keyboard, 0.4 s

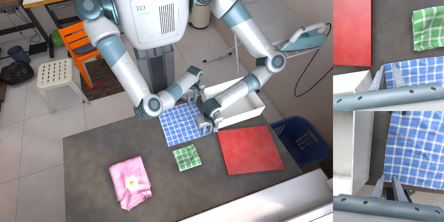R 90 1035 710, 0 100 0, -95 0 -30, 28. L 160 1035 501, 0 100 1, -96 1 -29, 27. Base. Camera 1048, -6 85 53, 100 7 0

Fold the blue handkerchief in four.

R> x5 L> x4
